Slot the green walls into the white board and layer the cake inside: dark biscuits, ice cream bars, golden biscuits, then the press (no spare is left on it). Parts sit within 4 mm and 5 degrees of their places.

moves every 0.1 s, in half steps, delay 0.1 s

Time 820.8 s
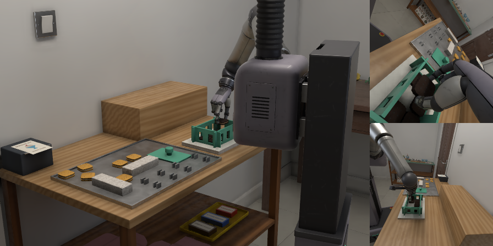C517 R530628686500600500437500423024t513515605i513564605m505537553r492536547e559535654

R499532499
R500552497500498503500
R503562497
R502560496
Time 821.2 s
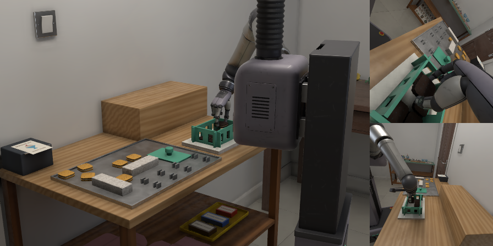C517 R530632686499600500437499423024t513515605i513564605m505537553r492536547e560538655

R502548496
R502532496
hold
hold
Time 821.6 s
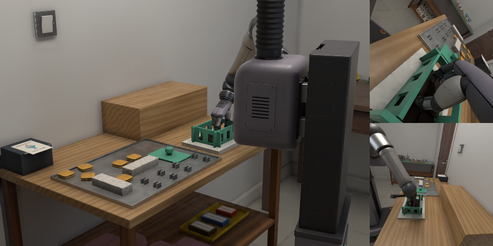C517 R531641686499600500437499422024t513515605i513564605m505537553r492536547e560544658

hold
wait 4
R499496496
hold
hold
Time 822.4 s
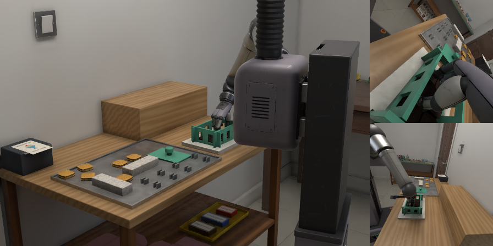C517 R531642686499600500437499422024t513515605i513564605m505537553r492536547e560545658

R499498499
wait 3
R500500497t501506499i501494499
Rt499500500i500499500
Rt500499500i500502500
R500496497t500497500i500503500
R500478497t500496500i500504500
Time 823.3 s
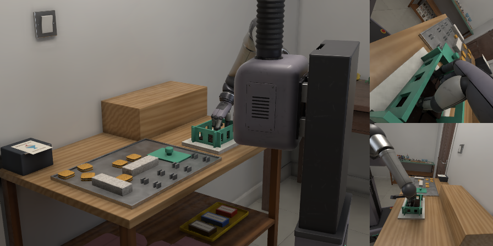C517 R531642685499600500437499422027t512513605i513566605m505537553r492536547e560545658

R497454497500502500500
R489424488500508500500m500499503r500499503
R476408478500514500500m500500505r500498505e492424466
R458422459500526500500m500500505r500498505e490420460
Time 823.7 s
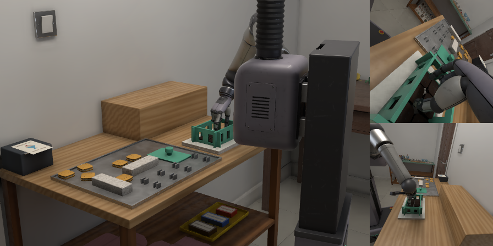C517 R529633684499600500435499424031t512509605i513569605m505537555r492535550e560537655

R440448444500538500500m500500505r500499505
R428478433500546500500m500500505
R421496429500550500500
R420506428500552500500m500500502r500500501
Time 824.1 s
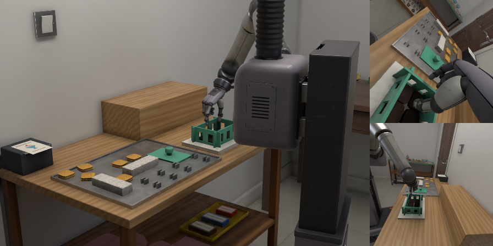C517 R521627677499600500422499437031t512509605i513569605m505537561r492534554e559529650

R418512426500552500500r500500501
R417514425500552500500
R418514423500552500500
R420514425500552500500
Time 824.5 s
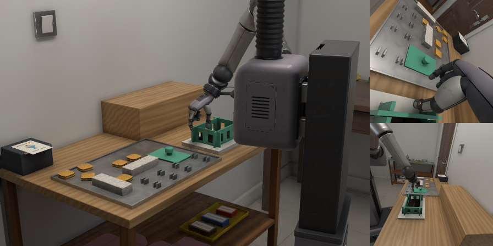C517 R508629665499600501408499462031t512509605i513569605m505537562r492534555e559525647

R420514425500552500500
R420514425500552500500
R420514425499552499500
R420514425499552499500e540614556
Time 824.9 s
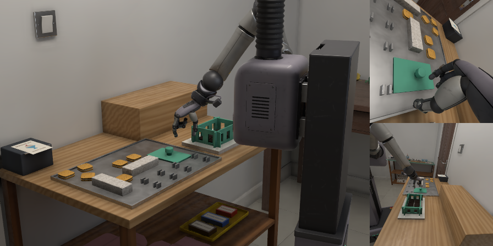C517 R495632654499600501401499489031t512509605i513569605m505537562r492534555e562528649

R420512425499552499500e521632557
R422510430500554500500e476610545
R421508435503554500500e422566525
R418508435503554503500
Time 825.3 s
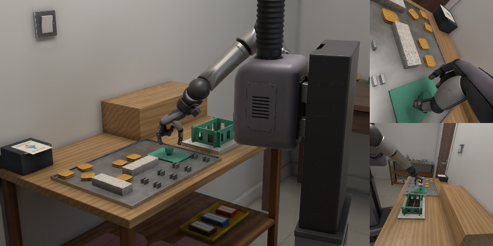C517 R483634642501600500401501517031t512509605i513569605m505537562r492534555e564545658

R414510427501554504500
R413512423500552503500
R415514420498550504500
R427512429497544503500
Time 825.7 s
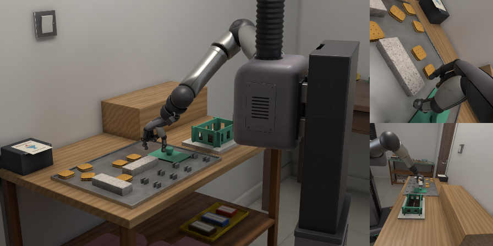C517 R470636632501600501410501544031t512509605i513569605m505537562r492534555e544547657

R443510441499536501500
R464504462499524501500
R482502478
hold
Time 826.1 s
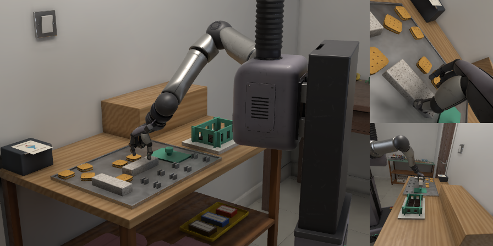C517 R462638623501600500420500560031t512509605i513569605m505537562r492534555e526548651

hold
hold
hold
R500510497t501498500i500502500
R502522496
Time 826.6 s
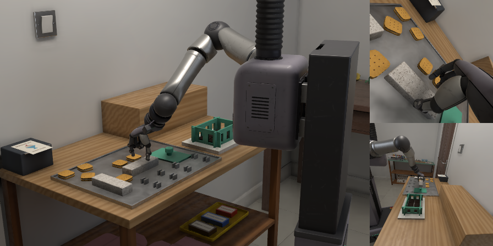C517 R461638623500600500421500561031t512509605i513569605m505537562r492534555e524548650

R502528496t500498500e490524501
R500528497
hold
hold
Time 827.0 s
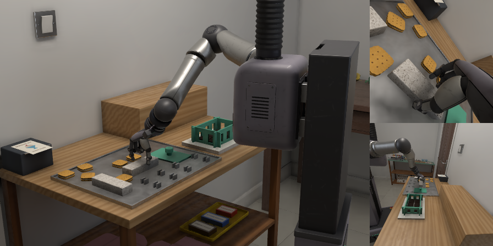C517 R461642622500600500421500561034t513507605i513571605m505537562r492534555e523551650

R500502497
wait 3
R501500499t500504500i500496500
Rt500505500i500495500
Ri500495500
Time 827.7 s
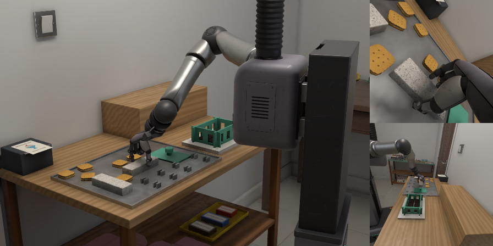C517 R461643622500600500421500561033t513508605i513570605m505537562r492534555e522552650

R500500497t500504500i500495500
Rt500504500i500495500
Rt500504500i500495500
Rt500501500i500498500
R501496499t501507499i501493499m500500499r500500499
R506474503t501512498i501488498m500500497r500500497
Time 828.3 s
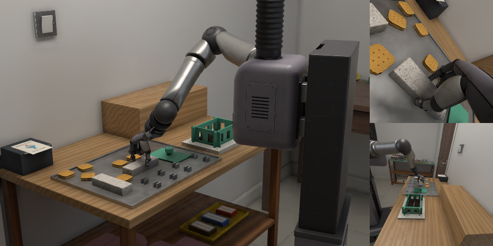C517 R461643622500600500421500561025t513513605i513565605m505537562r492534555e522552650

R514450512t501514497i502486497
R532432533t501515497i502484497m500500497
R554426551m500500497r500500498
R573434571i501485497r500500498e638482543
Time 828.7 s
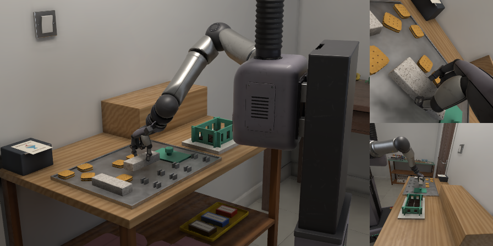C517 R463637624500600500421500561023t513514604i513564605m505537559r492534553e527549652

R586448584m500500497r500500498
R596462591500502500500
R598472594m500500498r500500498
R589480584m500500498
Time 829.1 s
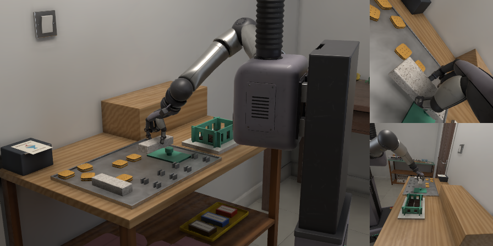C517 R475628638500600500421500561023t513514604i513563605m505537556r492534550e550547658

R578488570500500500500
R568494559m500501498r500501498e649690468
R571494565e633708439
R584492582
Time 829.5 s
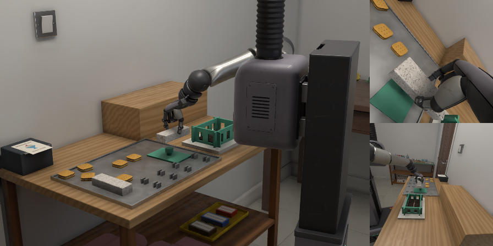C517 R488626651499600500422499562023t513514604i513563605m505537554r492534549e578566659

R601492597
R611492604r500501499
R611492604501502499500e570564419
R607490603e552544433
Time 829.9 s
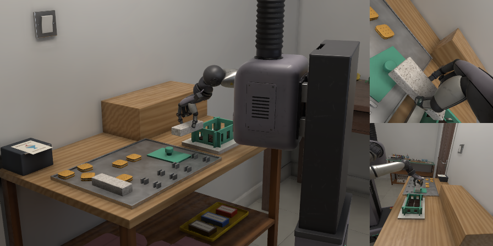C517 R501624664499600499421500562024t513514604i513563605m505538553r492535547e595591646

R600492598501502499500e538532447
R594494593
R583502581
R568508565
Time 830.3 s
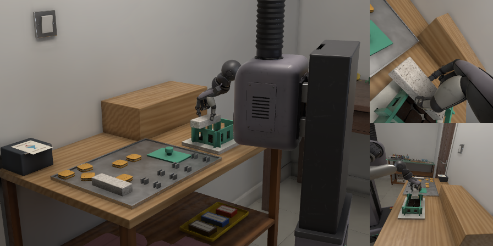C517 R517623680499600500422500562024t513514604i513563605m505538553r492536547e602597637

R544510543e514492489
hold
R508502509
hold
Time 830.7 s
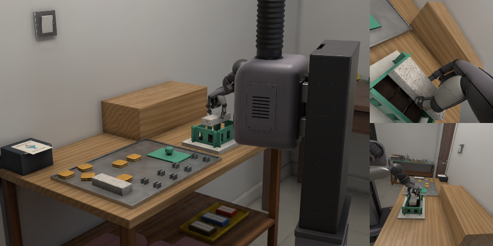C517 R526625689499600500422500562024t513514604i513563605m505538553r492536547e605597634

hold
hold
R497502500500500497500
R496508501499500496500
R496514501497498494500
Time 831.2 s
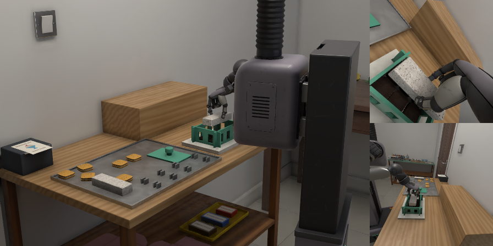C517 R526625690500600500422500562024t513514604i513563605m505538553r492536547e605596635

R497520500
R499532499
R499542499e504494499
R499546499e507486502
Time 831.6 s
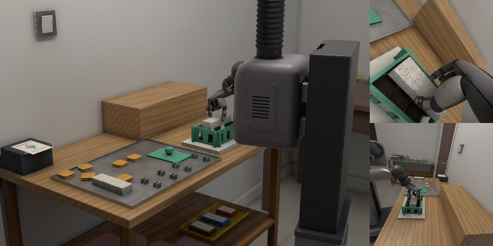C517 R526628690502600499421503562024t513514604i513563605m505538553r492536547e605596635

R499546499e508484503
R499538499e506486503
R499530499e504486504
hold
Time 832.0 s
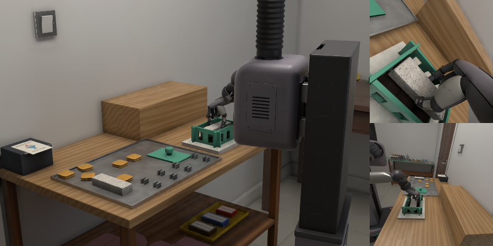C517 R526636690502600499421503562024t513514604i513563605m505538553r492536547e606593635

hold
R499502499
hold
hold
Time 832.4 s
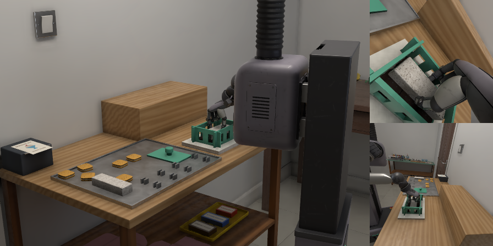C517 R526638690502600499421503562024t513514604i513563605m505538553r492536547e606593636

hold
R499500499t500507499i501492499
R499500499501500501500t501500500i500499500
R500498497510502513500t500499500i500502500e515498483
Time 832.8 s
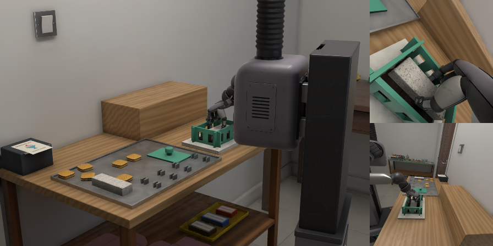C517 R526638690502600499421503562024t513514604i513564605m505538553r492536547e606593636

R499494496521502525500t500498500i500503500e530492468
R500490494528504535500t500497500i500504500e541486456
R500488494530504537500e539486454
R500490494522502529500e528490465
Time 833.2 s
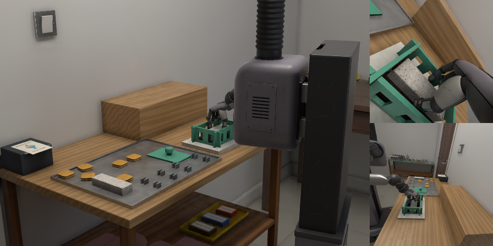C517 R526637690490599509423486562029t513511604i513567605m505538553r492536547e610592632

R499494496m500499504r500499504e516496479
Rm500498506r500498505e506498492
Rm500499506r500498505
Rm500500504r500499504
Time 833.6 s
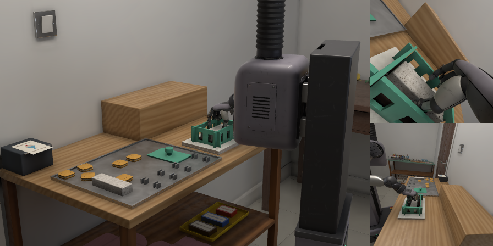C517 R525636690480597516425474561030t513509604i513568605m505536557r492534550e613591628

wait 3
R497500500
R499500501
hold
hold
Rt499501500
hold
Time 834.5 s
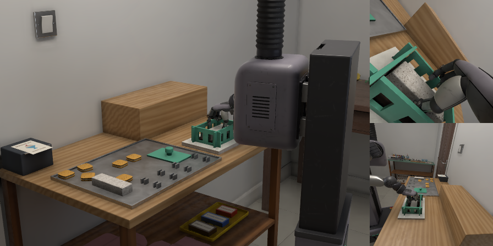C517 R525636690480597516425474561031t513509604i513568605m505537560r492533553e613591628

hold
hold
Ri503495500
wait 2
Ri502497500
Ri502497500
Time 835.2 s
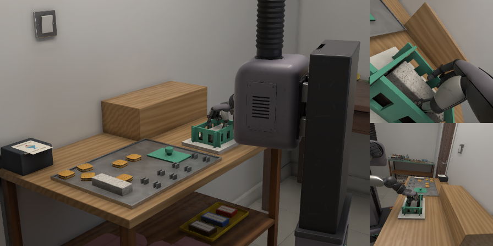C517 R525636690480597516425474561028t513509604i516563605m505537560r492533553e613591628

Ri502497500
Ri501497500
Ri501497500
Ri500497500
Ri500497500
Ri500497500
Ri500496500
hold
